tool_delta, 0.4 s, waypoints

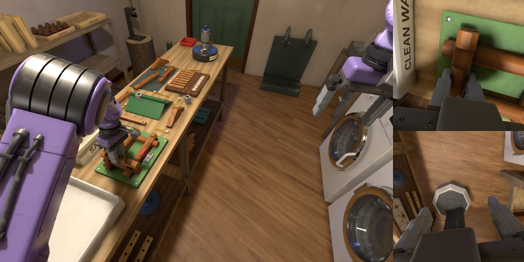R 341 280 319, 0 100 0, 95 0 -32, 94. L -296 565 395, -7 98 -19, 35 20 91, 26. Base. Camera 1488, 0 73 69, 100 0 0

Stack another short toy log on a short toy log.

R500500500 L500502509500500500491 B500500500
